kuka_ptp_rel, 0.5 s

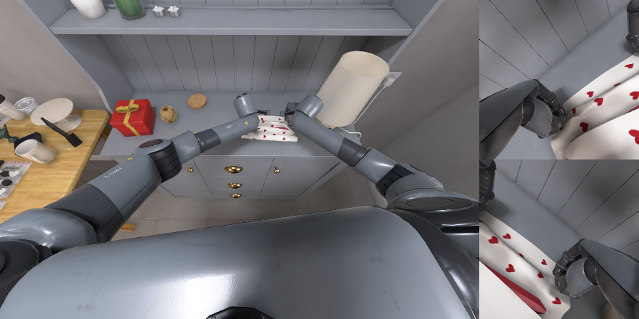R joints 20 50 -38 92 21 -53 53, 624 -319 894, 2 -1 -100, 99 -17 2, 0, tips 18 49 117, 24 57 122, 6 58 122, -14 60 121. L joints 57 2 -71 51 20 -54 68, 658 -120 894, 2 -1 -100, -99 14 -2, 0, tips 17 -47 119, 24 -56 123, 6 -56 122, -13 -57 121. Torso joints 769. Base. Camera 113 -8 1504, 47 -6 -88, -13 -99 0

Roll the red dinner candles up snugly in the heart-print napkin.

R: PTP_REL {A1 -0.89, A2 0.38, A3 0.22, A4 1.20, A5 -0.43, A6 -0.26, A7 0.46}
R: GRIP(0.4)
R: SET_thumb({thumb_x -2.8, thumb_y -17.7, thumb_z 11.0})
R: SET_index({index_x 1.1, index_y 8.0, index_z 5.1})
R: SET_middle({middle_x 0.0, middle_y -2.0, middle_z 2.7})
R: SET_ring({ring_x 0.3, ring_y -6.6, ring_z 0.1})
L: PTP_REL {A1 -0.65, A2 0.70, A3 0.02, A4 1.71, A5 -0.66, A6 -0.78, A7 0.44}
L: SET_thumb({thumb_x -0.1, thumb_y -5.1, thumb_z -1.6})
L: SET_index({index_x 0.0, index_y 3.0, index_z -0.6})
L: SET_middle({middle_x 0.0, middle_y 3.7, middle_z -0.6})
L: SET_ring({ring_x 0.3, ring_y 3.0, ring_z 0.1})
